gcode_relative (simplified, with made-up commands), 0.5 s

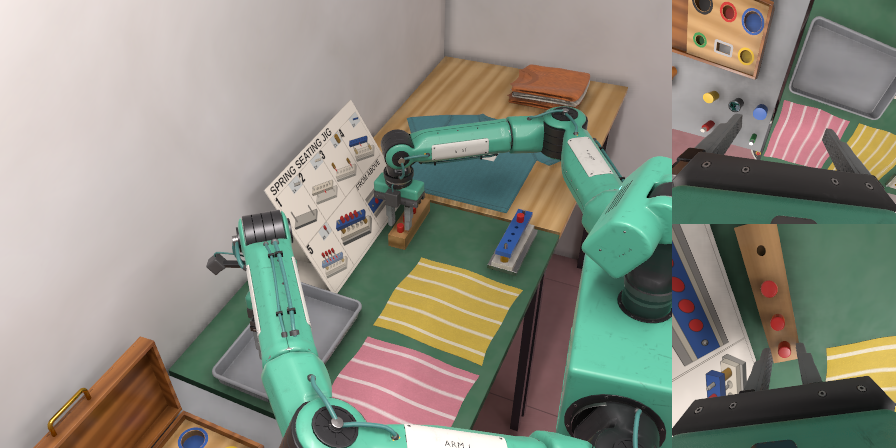R 575 -478 62, -1 0 -100, -99 15 1, 33. L 624 99 260, 0 0 -100, 0 -100 0, 110. Base. Camera 172 901 1200, 30 -73 -62, -94 -33 -6

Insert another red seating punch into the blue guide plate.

T1 G91 G1 X-0.3 Y0.7 Z-9.6 A-0.1 B-0.4 C0.0 S28.6
